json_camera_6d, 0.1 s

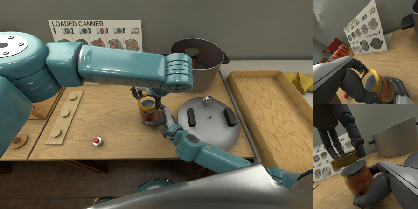R -33 46 564, -84 -1 54, 34 -78 53, 67, tips 15 8 124, 24 89 126, 6 90 125. L -34 -14 480, 0 57 82, 82 47 -33, 68, tips 16 -5 125, 24 -88 125, 6 -89 125. Base. Camera 1323, 0 -57 -82
{"right": {"position": [-0.033, 0.046, 0.564], "rotation": [-0.413, -0.629, -0.659, 0.340, -0.777, 0.529], "gripper": 0.067, "thumb": [0.015, 0.008, 0.124], "index": [0.024, 0.089, 0.126], "middle": [0.006, 0.090, 0.125]}, "left": {"position": [-0.034, -0.014, 0.480], "rotation": [0.576, -0.671, 0.467, 0.818, 0.472, -0.330], "gripper": 0.068, "thumb": [0.016, -0.005, 0.125], "index": [0.024, -0.088, 0.125], "middle": [0.006, -0.089, 0.125]}, "base": [0.000, 0.000, 0.000]}

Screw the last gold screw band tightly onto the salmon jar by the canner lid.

{"right": {"position": [-0.033, 0.046, 0.564], "rotation": [-0.413, -0.630, -0.658, 0.340, -0.777, 0.530], "gripper": 0.052, "thumb": [0.017, 0.041, 0.118], "index": [0.023, 0.073, 0.125], "middle": [0.006, 0.073, 0.123]}, "left": {"position": [-0.034, -0.012, 0.484], "rotation": [0.576, -0.671, 0.467, 0.817, 0.472, -0.330], "gripper": 0.053, "thumb": [0.017, -0.037, 0.121], "index": [0.023, -0.071, 0.125], "middle": [0.006, -0.072, 0.122]}, "base": [0.000, 0.000, 0.000]}
